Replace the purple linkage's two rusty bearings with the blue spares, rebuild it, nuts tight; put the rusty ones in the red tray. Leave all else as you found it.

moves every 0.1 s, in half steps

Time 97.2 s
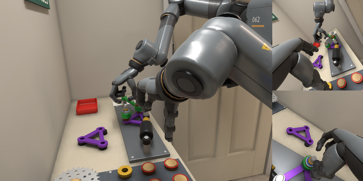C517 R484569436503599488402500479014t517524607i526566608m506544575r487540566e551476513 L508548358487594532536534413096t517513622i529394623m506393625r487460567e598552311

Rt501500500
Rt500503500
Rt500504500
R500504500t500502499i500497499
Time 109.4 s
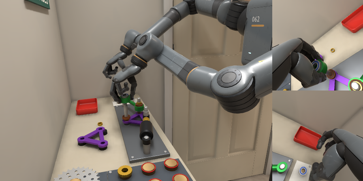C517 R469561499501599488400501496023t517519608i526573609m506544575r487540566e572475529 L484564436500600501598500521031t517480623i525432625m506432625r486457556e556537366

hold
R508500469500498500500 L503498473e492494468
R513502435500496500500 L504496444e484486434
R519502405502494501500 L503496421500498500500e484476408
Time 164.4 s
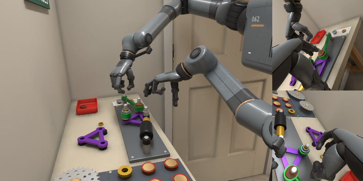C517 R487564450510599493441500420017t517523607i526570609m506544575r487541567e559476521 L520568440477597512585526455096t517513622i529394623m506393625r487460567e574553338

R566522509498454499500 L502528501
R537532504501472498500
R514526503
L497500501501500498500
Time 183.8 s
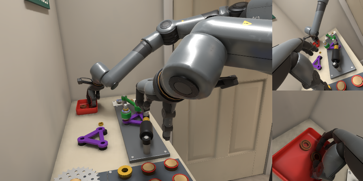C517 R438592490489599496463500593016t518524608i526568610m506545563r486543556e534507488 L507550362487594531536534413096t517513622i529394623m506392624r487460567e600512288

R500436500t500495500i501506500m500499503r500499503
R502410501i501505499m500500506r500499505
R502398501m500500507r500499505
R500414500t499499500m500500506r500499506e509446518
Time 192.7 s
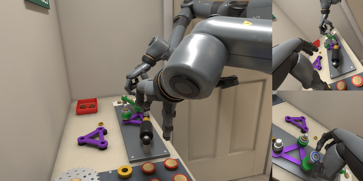C517 R497568452502599488402500479013t515525609i526565610m506544566r487542559e570481529 L507550362487594531536534413096t517513622i529394623m506392624r487460567e600512288

hold
R499500502t506527486i498475483m500501499r500500499
hold
Rt507528485i498475482
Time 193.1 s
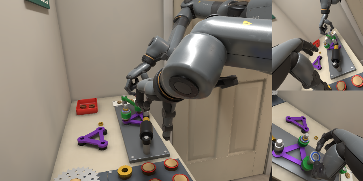C517 R497568452503599488402500479014t515525609i526565610m506545565r487542558e570481529 L507550362487594531536534413096t517513622i529394623m506392624r487460567e600512288

hold
Rt507529483i498474481m500500499r500501499
hold
hold
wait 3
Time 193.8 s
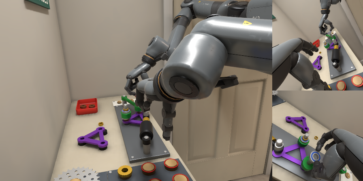C517 R497568453503599488402500479014t516525609i526565610m506545564r486543557e570481529 L507550362487594531536534413096t517513622i529394623m506392624r487460567e600512288

hold
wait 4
R498502499503500499500
R498504499504500495500
R498506499
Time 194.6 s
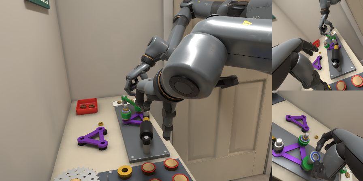C517 R497569452505599489402502479014t516525609i526565610m506545564r486543557e569481528 L507550362487594531536534413096t517513622i529394623m506392624r487460567e600512288

R500508500503500499500t508529482i498473481
R500508500
R499508502
R500500500
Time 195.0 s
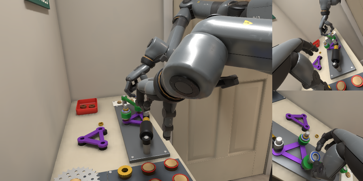C517 R497570453505599490402503479014t516525610i526565610m506545564r486543557e568481528 L507550362487594531536534413096t517513622i529394623m506392624r487460567e600512288

hold
hold
hold
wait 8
R499498502
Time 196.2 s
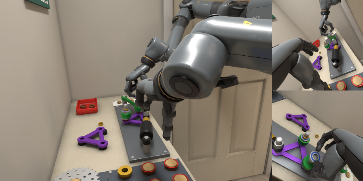C517 R497570453505599490402503479014t516525610i526565610m506545564r486543557e568481528 L507550362487594531536534413096t517513622i529394623m506392624r487460567e600512288

R499498502503500499500
R499504502
R500508500
R500500500
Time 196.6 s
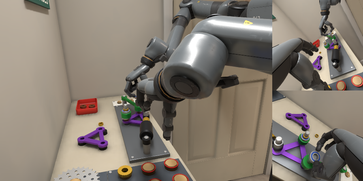C517 R497570453505599491402503479014t516525610i526565610m506545564r486543557e567481528 L507550362487594531536534413096t517513622i529394623m506392624r487460567e600512288

hold
hold
hold
hold
hold
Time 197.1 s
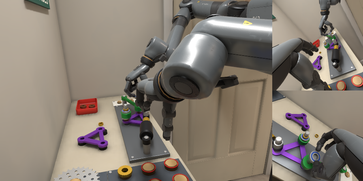C517 R496570453505599491402503479014t516525610i526565610m506545564r486543557e567481528 L507550362487594531536534413096t517513622i529394623m506392624r487460567e600512288

hold
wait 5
R502498501
R502498501502500501500t507530481i498473482
R500502500
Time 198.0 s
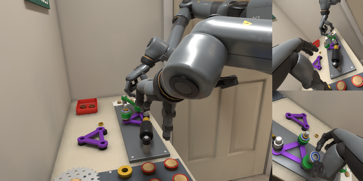C517 R497570453505600492402503479014t516525610i526565610m506545564r486543557e568481528 L507550362487594531536534413096t517513622i529394623m506392624r487460567e600512288

R500506500
R500506500
R499506502
hold
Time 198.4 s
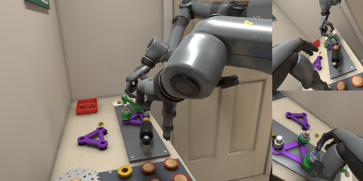C517 R497571453505600492402503479013t516526609i526566611m506545564r486543557e567481528 L507550362487594531536534413096t517513622i529394623m506392624r487460567e600512288

hold
hold
hold
R497512501
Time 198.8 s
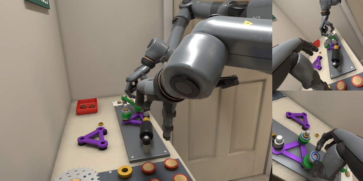C517 R497571453505600492402503479013t516526609i526566611m506545564r486543557e567482528 L507550362487594531536534413096t517513622i529394623m506392624r487460567e600512288

R497526501i498472480
R497532501
R497530501
R497524501
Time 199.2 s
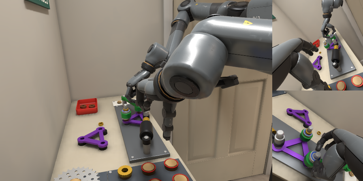C517 R497577453505600492402503479013t516526609i526566611m506545564r486543557e565485527 L507550362487594531536534413096t517513622i529394623m506392624r487460567e600512288

R497518501
R496514501
R492516499
R494516498
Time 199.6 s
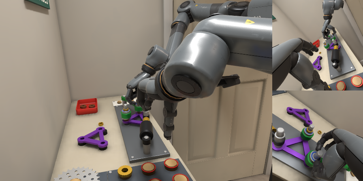C517 R497578453504600492402503479013t516526609i526566611m506545564r486543557e564486527 L508550362487594531536534413096t517513622i529394623m506392624r487460567e600511288

R496518499t505528483
R499518497
R501518498
R502520501 L496502499
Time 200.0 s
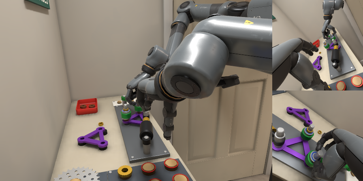C517 R497579453504600492402502479013t515526609i526566610m506545564r486543557e564486527 L508550362487594531536534413096t517513622i529394623m506392624r487460567e600512288

R503520503
R500522506
R499522508
R496524507 L495500503
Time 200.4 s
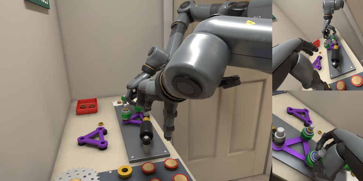C517 R497579453504600492402502479013t516526609i526566610m506545564r486543557e564486527 L508550361487594531536534413096t517513622i529394623m506392624r487460567e600512288

R494524506
R494528504
R497530501 L493504502
R497532503503500492500
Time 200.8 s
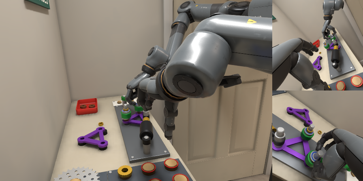C517 R497579453504600492402502479014t516525609i526566610m506545564r486543557e564486527 L508550362487594531536534413096t517513622i529394623m506392624r487460567e600512288

R497534503502500488500
R497536503500502500500
R501538504498500512500
R499536504500500506500
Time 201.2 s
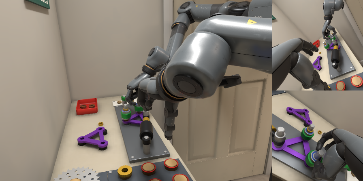C517 R497579453501600491402500479014t515525608i526566609m506545564r486543557e565487527 L508550362486594531536534413096t517513622i529394623m506392624r487460567e600512288

R497534503503500492500
R497526503t506528486i498472482
R497518503
R497510503e494494494
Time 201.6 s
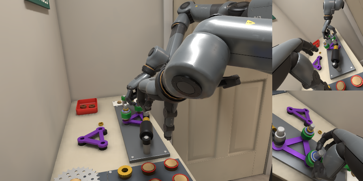C517 R497579453504600492402502479014t515525608i526566609m506545564r486543557e564487527 L508550362487594531536534413096t517513622i529394623m506392624r487460567e600512288

R497506503e494492494
R497506503501500498500e498498499
hold
hold
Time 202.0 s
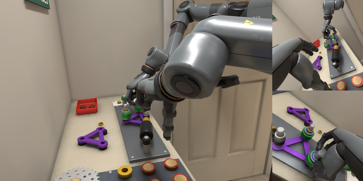C517 R497579453505600492402503479014t515525609i526566609m506545564r486543557e564485527 L507550361487594531536534413096t517513622i529394623m506392624r487460567e600512288

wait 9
R497502501
hold
hold
hold
hold
R500500500
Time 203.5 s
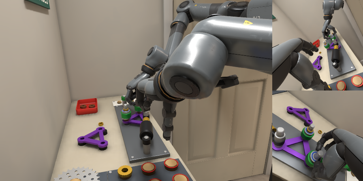C517 R497579453505600492402503479014t515525609i526565609m506545564r486543557e564485527 L507550362487594531536534413096t517513622i529394623m506392624r487460567e600512288

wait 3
Rt504519492i499482490
Rt501503499i500496499
Rt500499500i500501500
Rt500498500i500502500
Rt500497500i500503500
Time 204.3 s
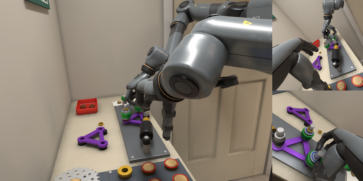C517 R497579453505600492402503479015t515524609i526566610m506545564r486543557e564485527 L507550362487594531536534413096t517513622i529394623m506392624r487460567e600512288

hold
R500490500t501500499m500499504r500498504
R499464502t502502499m500499507r500499505
R499446502i500500499m500499508r500499505
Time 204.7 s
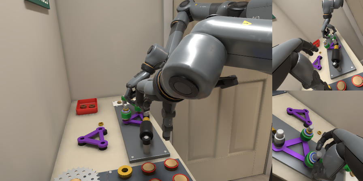C517 R497575453505600492402503479017t516523608i526568610m506544568r487542560e565484527 L507550362487594531536534413096t517513622i529394623m506392624r487460567e600512288

R502448501m500500506r500499505
R472456495m500500504r500499504
R399462479497500501500r500499504
R349472465495500503500e411492437
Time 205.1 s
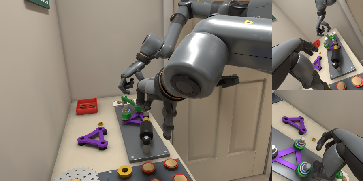C517 R487565451504600491402502479015t517524608i526568609m506544574r487541565e562480525 L508550362487594531536534413096t517513622i529394623m506392624r487460567e600512288

R354486464
R379508470497500503500
R410538479
R437568487
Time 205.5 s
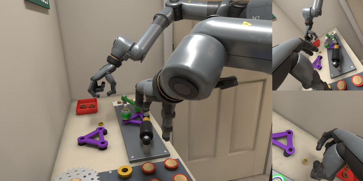C517 R460567443504599489402501478015t517524608i526568609m506544574r487540567e546483510 L507550361487594531536534413096t517513622i529394623m506392624r487460567e600511288

R468592496e468560468
R491600501e484558484
R501584503e491554491
R502554501e497540495 Le500500500
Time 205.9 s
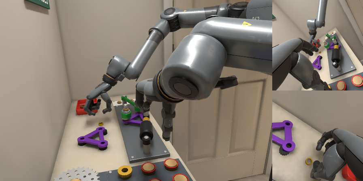C517 R456586443504599489402501478015t517524608i526568609m506544574r487540567e541495504 L507550362487594531536534413096t517513622i529394623m506392624r487460567e600512288

R502524501e499520497
R502506501499500502500e500504500
hold
hold
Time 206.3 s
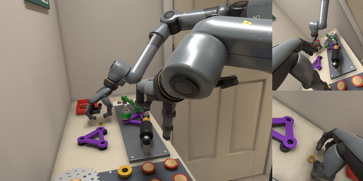C517 R456589443503599488402500479015t517524608i526568609m506544574r487540567e540497504 L507550362487594531536534413096t517513622i529394623m506392624r487460567e600511288

hold
hold
hold
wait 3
R501520498
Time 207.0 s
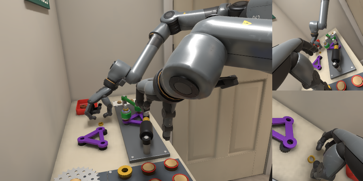C517 R456590443503599488402500479015t517524608i526568609m506544574r487540567e540497504 L507550362487594531536534413096t517513622i529394623m506392624r487460567e600511288

R503538497
R503538497
R501526498
R500512500
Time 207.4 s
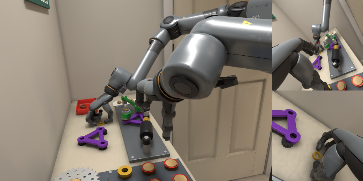C517 R456596443503599488402500479015t517524608i526568609m506544574r487540567e540503502 L507550362487594531536534413096t517513622i529394623m506392624r487460567e600511288

Rt501501500
hold
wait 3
Rt500505500i499495500
hold
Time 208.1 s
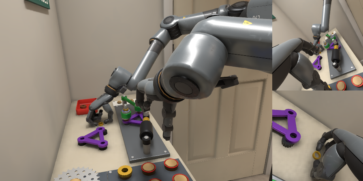C517 R457597443503599488402500479011t517527607i526565609m506544574r487540567e540503502 L507550362487594531536534413096t517513622i529394623m506392624r487460567e600511288

Ri499495500
Ri499495500
Rt500499500i500499500
Ri500499499r500500499
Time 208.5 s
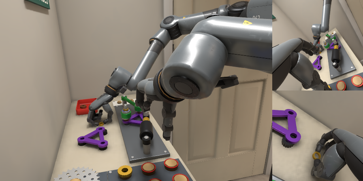C517 R457597442503599488402500479008t517528607i525562609m506544574r487540567e540503502 L507550362487594531536534413096t517513622i529394623m506392624r487460567e600511288

Rt501502499i500497498m500500497r500500497
hold
Rt501504499i500496499m500500497r500500497
Ri500496499m500500497r500500497
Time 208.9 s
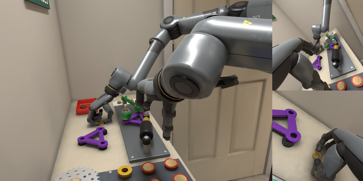C517 R457597442503599488402500479007t517529607i525561609m506544571r487540563e540503502 L507550362487594531536534413096t517513622i529394623m506392624r487460567e600511288

Rm500500497r500500497
Rt500504499i499495498m500500497r500500497
Rm500500497r500500497
hold
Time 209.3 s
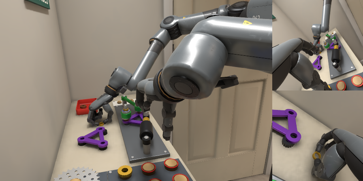C517 R457597442503599488402500479007t517529607i525561609m506544567r487540559e540503502 L507550362487594531536534413096t517513622i529394623m506392624r487460567e600511288

Rm500500497r500501498
hold
hold
R500468500m500501498r500501499
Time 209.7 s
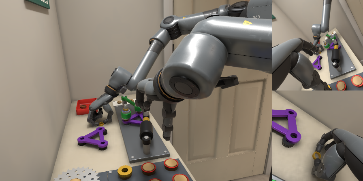C517 R457596442503599488402501479007t517529607i525561609m506544565r487541558e540503502 L507550362487594531536534413096t517513622i529394623m506392624r487460567e600511288

R500432500
R497400501
R502390501t501502500i500497499m500500501e512422515
R503408499i500496499
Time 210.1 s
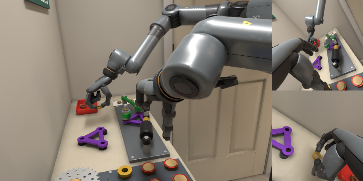C517 R456575442502599488402499479007t517529607i525561609m506545564r487542557e542490506 L507550362487594531536534413096t517513622i529394623m506392624r487460567e600511288

R514440503t502503499
R580468520t501503499
R648486537t501502499i500498499m500500501r500500501
R659496540m500499502r500500502e596484585
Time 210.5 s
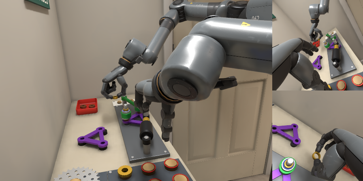C517 R477569448502599489402500479008t517529608i525561609m506545565r487542558e553484518 L507550362487594531536534413096t517513622i529394623m506392624r487460567e600511288

R633504531m500499503
R595510519t501503499i500496498m500500502
R564510511m500501500
R534508507t501504498m500501498r500500499
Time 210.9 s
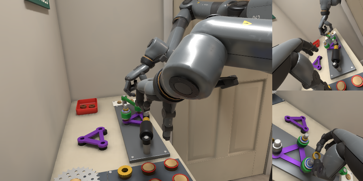C517 R496570452502599488402500479007t517529608i525561609m506545567r487542559e568482529 L507550362487594531536534413096t517513622i529394623m506392624r487460567e600511288

R513504504
Rt500502499i500498499
Rm500499501r500500501
Rm500499502r500499502
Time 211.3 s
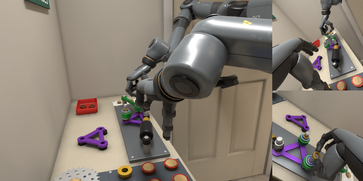C517 R497570453503599488402500479007t517529607i525561609m506544566r487542559e569482529 L507550362487594531536534413096t517513622i529394623m506392624r487460567e600511288

Rm500499503
hold
hold
hold
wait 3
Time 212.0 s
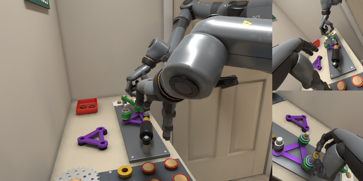C517 R497570453503599488402500479007t517529607i525561609m506544568r487541560e569482529 L507550362487594531536534413096t517513622i529394623m506392624r487460567e600511288

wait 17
R500502500
R498506499499500497500
R498508499
R498508499
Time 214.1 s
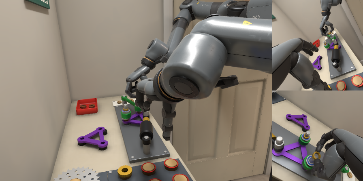C517 R497571452504599488402501479007t517529607i525561609m506544568r487541560e568483529 L507550362487594531536534413096t517513622i529394623m506392624r487460567e600511288

R499508502501500498500
R499508502
R500508500
hold
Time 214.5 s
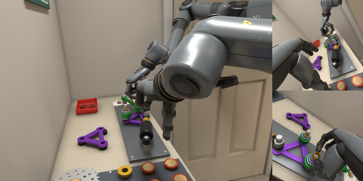C517 R497573453505599488402502479007t517529607i525561609m506544568r487541560e567483528 L507550362487594531536534413096t517513622i529394623m506392624r487460567e600511288

hold
hold
hold
hold
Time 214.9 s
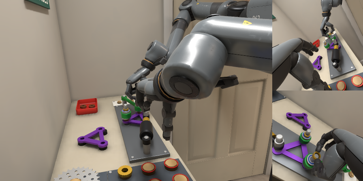C517 R497573453505599488402502479007t517529607i525561609m506544568r487541560e567483528 L507550362487594531536534413096t517513622i529394623m506392624r487460567e600511288

R500510500
R500522500
R498526499
R498524499
